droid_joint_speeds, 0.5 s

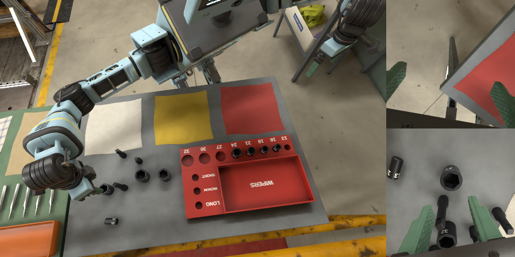R joints 143 92 -84 82 -93 113 -104, 377 -665 132, 0 1 -100, -100 -7 0, 45. L joints 155 46 -94 104 -65 101 -119, 477 222 202, 0 0 -100, 0 -100 0, 110. Torso joints 277. Base. Camera 655 -416 775, -37 18 -91, 55 84 -6

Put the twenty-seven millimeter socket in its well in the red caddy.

[-0.11, 0.07, -0.07, -0.01, 0.01, -0.18, -0.07, 0.59, 0.00, 0.00, 0.00, 0.00, 0.00, 0.00, 0.00, 0.00, 0.000, 0.000, 0.000, 0.000]
